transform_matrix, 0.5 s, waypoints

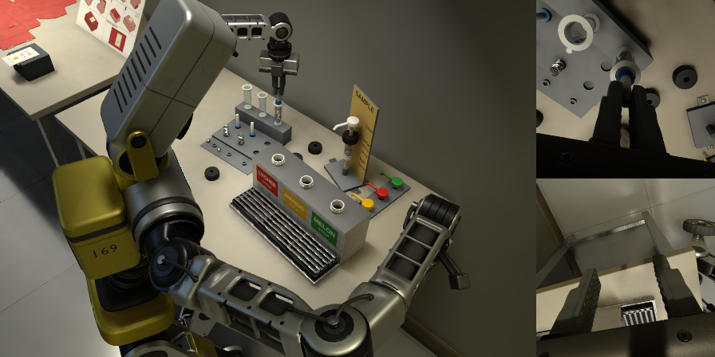R 449 -340 244, 0 0 -100, -96 -29 0, 50. L 510 409 194, 0 0 -100, 83 -56 0, 9. Base. Camera -2 -694 1062, 28 64 -72, 92 -40 0
right matrix: 0.295 -0.956 -0.001 0.449 -0.956 -0.295 -0.003 -0.340 0.003 0.002 -1.000 0.244; gripper: 0.050
left matrix: 0.559 0.829 0.000 0.510 0.829 -0.559 0.001 0.409 0.000 0.000 -1.000 0.194; gripper: 0.009
base: 0.000 0.000 0.000

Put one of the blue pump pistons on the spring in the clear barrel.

right matrix: 0.295 -0.956 -0.001 0.449 -0.956 -0.295 -0.003 -0.340 0.003 0.002 -1.000 0.243
left matrix: 0.559 0.829 0.000 0.510 0.829 -0.559 0.002 0.408 0.001 -0.001 -1.000 0.180; gripper: 0.006
